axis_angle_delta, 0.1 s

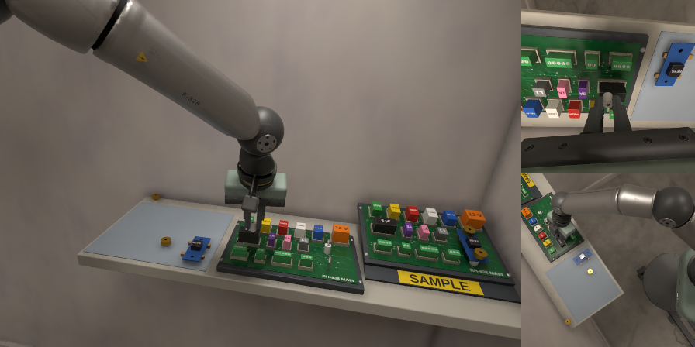R 671 -68 76, 20 26 -94, -77 64 1, 12. Base. Camera 323 -486 401, 61 70 -37, 77 -63 6

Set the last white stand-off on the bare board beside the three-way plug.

position: 2.6 -5.2 0.0; rotation: 0.00 0.00 -1.00 4.0; gripper: 0.0
